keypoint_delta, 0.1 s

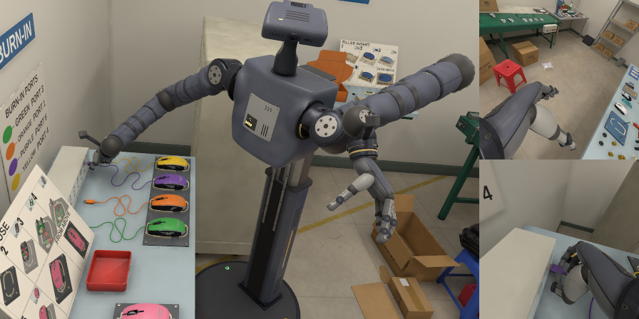R -438 960 1360, -45 89 0, -2 -1 100, 5, tips 18 33 107, 18 60 109, 6 45 62, -11 43 56, -22 42 51. L 319 526 657, -46 66 -59, -88 -24 42, 96, tips 15 12 123, 21 -106 124, 4 -106 125, -13 -107 122, -28 -104 102. Base. Camera 991, 7 53 85, 99 -14 0

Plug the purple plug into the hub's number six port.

R491500499500500505500500496t503525484i506475481m500500500r500500500l501499501 L498500500501500500501499500 B500500500
